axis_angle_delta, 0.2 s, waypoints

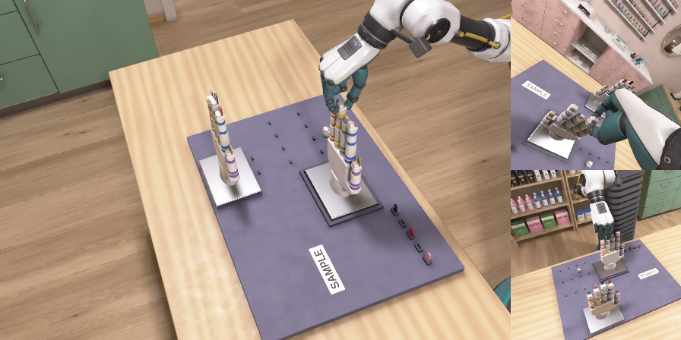R 559 -483 1102, 3 -1 -100, 98 -21 3, 3, tips 15 35 124, 16 60 125, 7 45 63, -10 42 56, -22 41 51. Base. Camera 1007 100 1783, -26 -60 -76, -87 49 -9

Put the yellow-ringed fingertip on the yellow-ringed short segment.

position: -0.2 0.1 -1.2; rotation: 0.38 0.92 -0.02 0.3; gripper: 0.0; thumb: 0.2 1.9 -0.7; index: 0.3 -1.8 -0.7; middle: 0.0 0.0 0.1; ring: 0.0 0.0 0.0; little: 0.1 -0.1 0.0
base: 0.0 0.1 0.0
